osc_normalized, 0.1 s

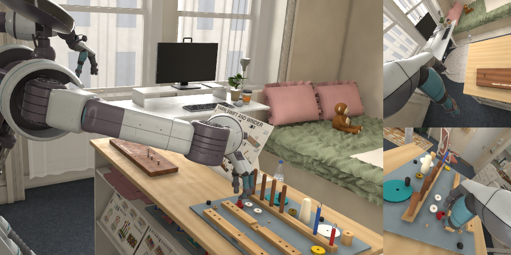R 739 -328 72, 1 0 -100, -11 -99 0, 29, tips 22 33 153, 33 83 154, 9 83 155. L 454 576 382, 0 0 -100, -82 -57 0, 119, tips 21 14 152, 30 -130 154, 6 -130 154. Base. Camera -233 -1396 755, 54 79 -29, 84 -54 7

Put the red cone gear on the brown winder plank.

[0.003, -0.002, -0.008, -0.003, -0.002, -0.012, 0.51, 0.000, 0.000, 0.000, 0.000, 0.000, 0.000, 0.000, 0.000, 0.000, 0.000, 0.000, 0.000, 0.000, 0.000, 0.000, -1.00, 0.000, 0.000, 0.000, 0.000, 0.000, 0.000, 0.000, 0.000, 0.000, 0.000, 0.000, 0.000]
